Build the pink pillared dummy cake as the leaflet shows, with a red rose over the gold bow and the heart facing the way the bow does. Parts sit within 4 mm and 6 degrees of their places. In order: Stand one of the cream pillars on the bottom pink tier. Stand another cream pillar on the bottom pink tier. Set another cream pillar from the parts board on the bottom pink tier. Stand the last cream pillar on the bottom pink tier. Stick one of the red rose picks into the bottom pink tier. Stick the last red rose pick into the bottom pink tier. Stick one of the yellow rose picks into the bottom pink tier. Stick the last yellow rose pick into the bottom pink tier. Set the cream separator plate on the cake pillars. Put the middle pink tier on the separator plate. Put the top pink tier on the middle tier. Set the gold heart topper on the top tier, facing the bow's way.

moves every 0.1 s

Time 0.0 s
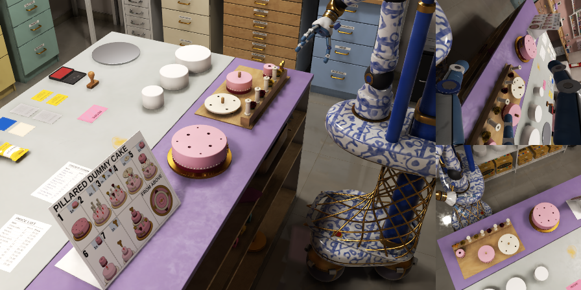C537 R590739729446561442416460537142t500418647i571541647m429541647e654666699

Rt500501500i499499500m501499500
Ri496498501m504498501
Rt500519506i485491505m515491505
Rt500522507i485491505m515491505
Rt500521505i485491504m515491504
Ri484491502m516491502
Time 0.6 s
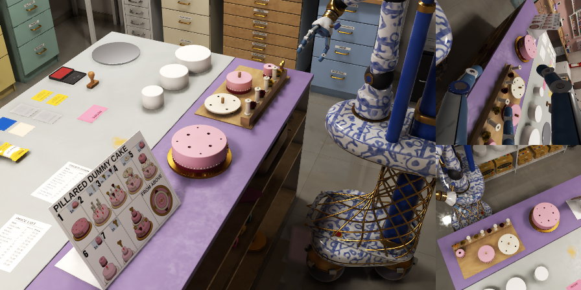C537 R590738729445561442416460537106t500441653i554531652m446531652e654666699

Rt500506500i486492501m514492501
Rt500506499i489494500m511494500
Rt500506499i491495499m509495499
Rt500508499i493496499m507496499
Rt500510498i494497498m506497498
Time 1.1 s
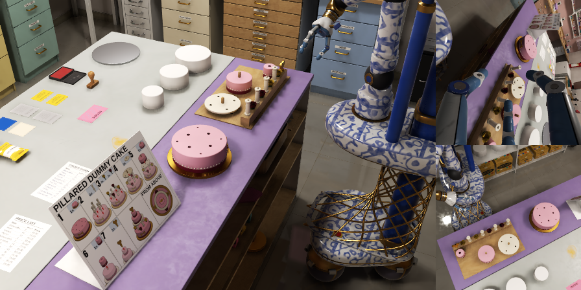C537 R590738729445561442416460537074t500452652i537522652m463522652e654666699

Rt500510498i495497498m505497498
Rt500509497i495497498m505497498
Rt500509497i495497498m505497498
Rt500508497i495497498m505497498 B500502500
Ri496498497m504498497 B498508500
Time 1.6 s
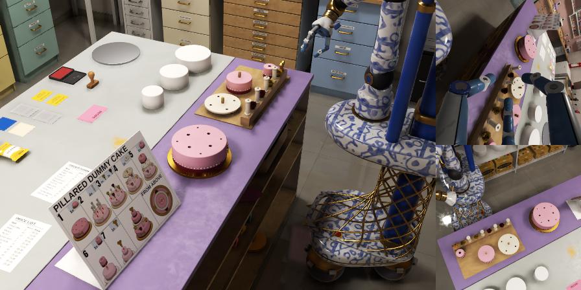C537 R590738729445561442416460537052t500467648i530517648m470517648e654666699

B496516500
Rt500501499 B495523500
B494529500
B493535500
B492540500
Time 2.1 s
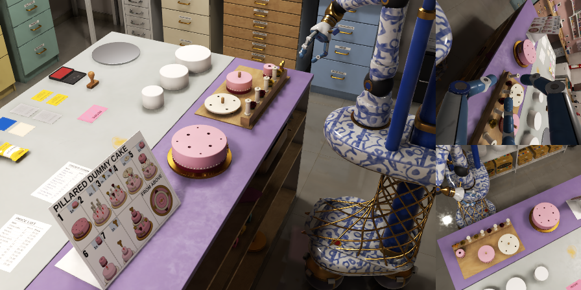C537 R585738714445561442416460537048t500468647i528516646m472516646e650666686

B491543500
B490545500
B490546500
B491544500
B491542500
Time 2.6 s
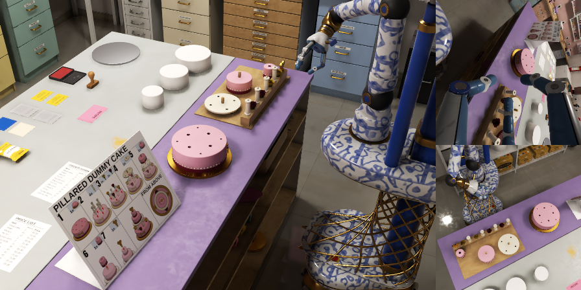C537 R579738690446561442416460537048t500468647i528516646m472516646e644666662

B492538500
B493533500
B495526500
B496519500
B497512500
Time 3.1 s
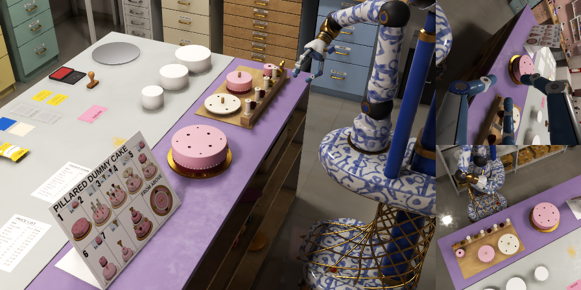C537 R574738676446561442416460537048t500468647i528516646m472516646e639666647

hold
hold
hold
hold
hold
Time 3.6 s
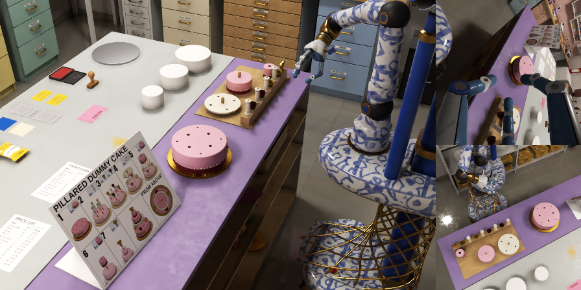C537 R574738675445561442416460537048t500468647i528516646m472516646e639666645

R499500501
R496502503501502499500
R492506506502506497500
R487509509502510496500
R481511513503513495500
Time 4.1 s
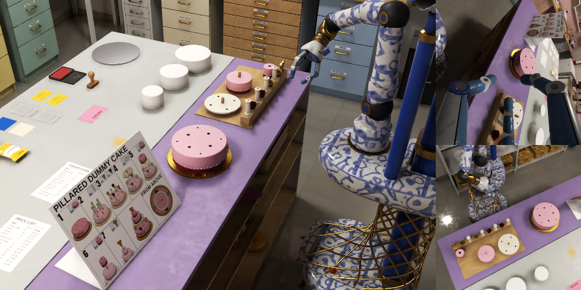C537 R570742679443564449419463545048t500468647i528516646m472516646e638666646

R476514518504517494500
R473515522505521494500
R471514525505525495500
R469513528505528496500
R469512532505532497500
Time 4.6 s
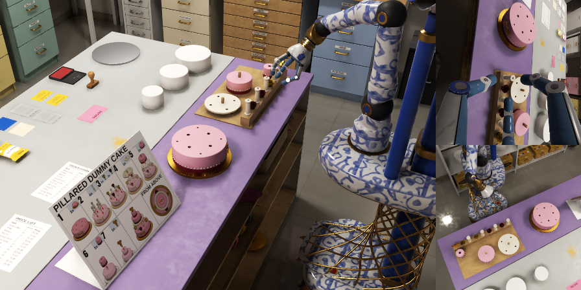C537 R554750693435574481440467573049t500468647i528516646m472516646e637666647

R471511534504536498500
R475511534502539499500
R481515531499541501500
R488520525496538501500
R495526515493532501500e494502516
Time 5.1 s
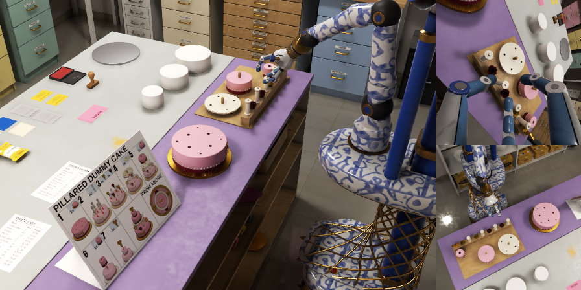C537 R544759710439576522498470595049t500468647i528516646m472516646e633666650

R500529504490525502500e499503524
R503531498486524503500e504504531
R501527492484520505500e508506534
R498518488485513506500e511506531
R497511485485510508500e514507528
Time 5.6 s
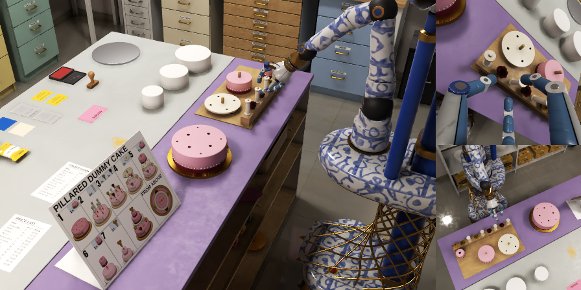C537 R545772707442578523530495595049t500468647i528516646m472516646e635669664

R496503486485509509500e518508526
R494496487486508510500
R493490488488507511500
R493487488489506512500
R494484490489505512500e522508516
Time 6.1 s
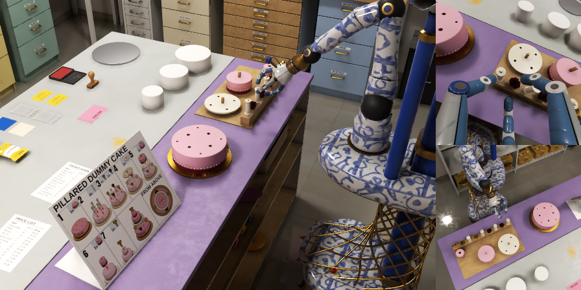C537 R541768700430570514541523588049t500468647i528516646m472516646e645672675

R495483492490504511500
R495483492492502509500
R497486493494502508500
R498489495496501506500
R498493497497500504500e506502502
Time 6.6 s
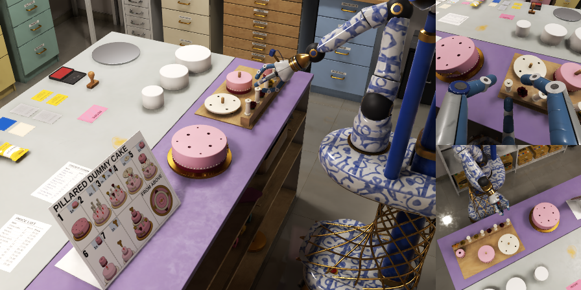C537 R539761696421561510540539583049t500468647i528516646m472516646e654675679

R499497499e501501500
Re501500500
hold
hold
R500508501t500501500
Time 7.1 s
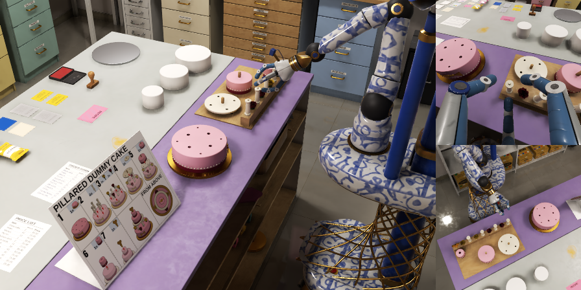C537 R539761696421560509540540583049t500468647i528516646m472516646e654675679

R501518501500499500500t500502499i497498499m502498499e492505512
R501527501500498499500t500506498i493496498m507496498e489509520
R501531502500497499500t500501500i499499500m501499500e487511523
R501527501t500503499i497498499m504498499
R501520501500498500500t500497501i503502501m497502501
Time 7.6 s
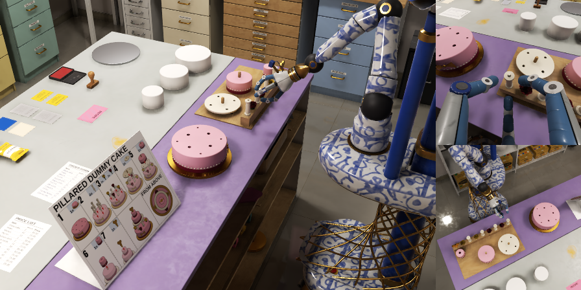C537 R539774696420560506537540584040t500472645i524514645m476514645e648680688

R501510500
hold
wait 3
R500500500
hold
hold
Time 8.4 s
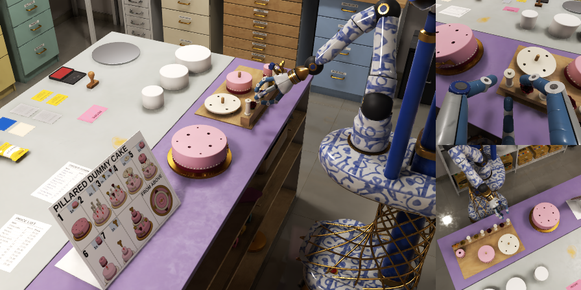C537 R539776696420560505536540584046t500469646i527516646m473516646e647681690

R496506501
R491513501
R486519502
R485521502501500499500
R486517502
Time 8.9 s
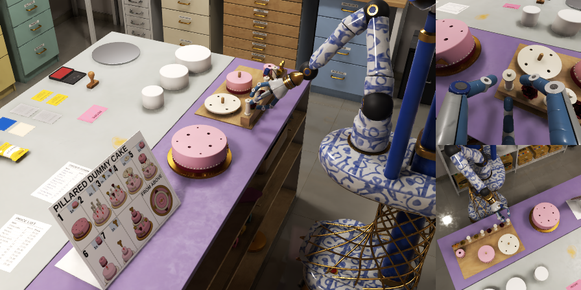C537 R534783697420560505536540584046t500469646i527516646m473516646e638684696

R489511501
R495505500
hold
R500500500
hold
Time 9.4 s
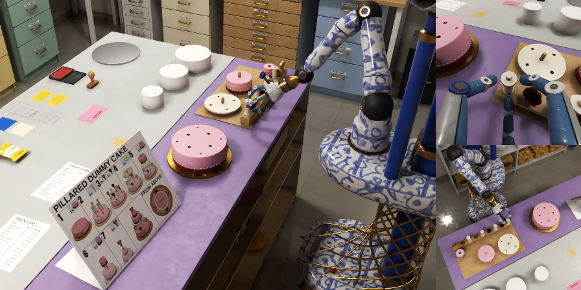C537 R531786698421560506536539585046t500469646i527516646m473516646e633686697

Rt500508500i495497501m502499500
Rt500507501i496497501
Rt500507501i496497501
Rt500508500i496497501
Ri495497501
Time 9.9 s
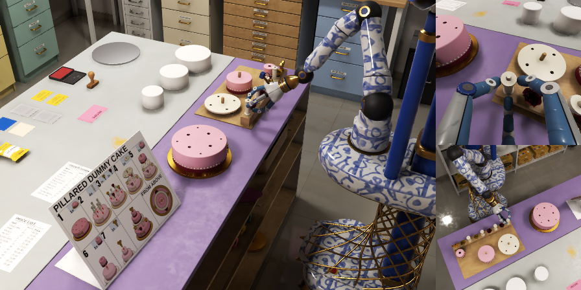C537 R531786698421561506536539585035t500478647i522513648m475515646e633686697

hold
Ri494497500
Ri494497499
Ri493496499
Ri493496499
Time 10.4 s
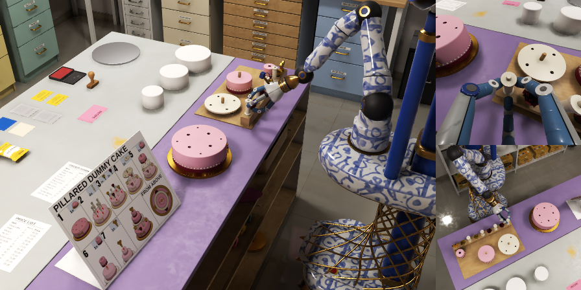C537 R531786698421560506536539585028t500482647i516510648m475515646e633686697

Rt500502499i493496498
Rt500503499i493495498
Rt500504498
R500498500t500505498
R500491500t500507498i494496497
